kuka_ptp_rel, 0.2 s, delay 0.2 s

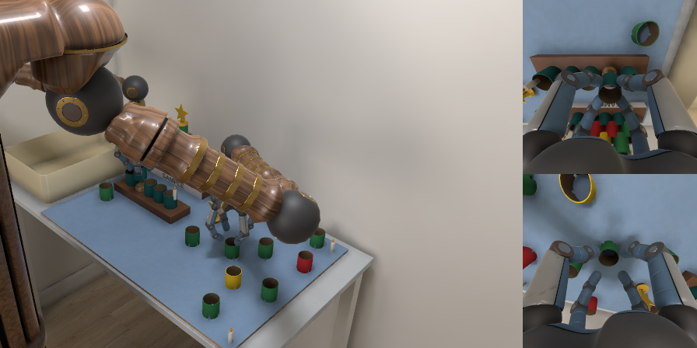R joints 55 61 -109 111 56 -85 -6, 558 -184 91, 0 0 -100, 37 93 0, 55, tips 0 -38 179, 37 0 179, 0 37 178, -38 0 178. L joints 62 63 -104 112 59 -88 8, 576 258 131, 0 0 -100, -70 71 0, 41, tips 0 31 178, 30 0 178, 0 -30 178, -30 0 178. Torso joints 448. Base. Camera -380 -985 1021, 69 52 -50, 63 -77 7

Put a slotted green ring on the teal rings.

R: GRIP(55.0)
L: PTP_REL {A1 0.13, A2 0.00, A3 -0.07, A4 0.09, A5 -0.04, A6 0.01, A7 -0.02}
L: GRIP(26.1)
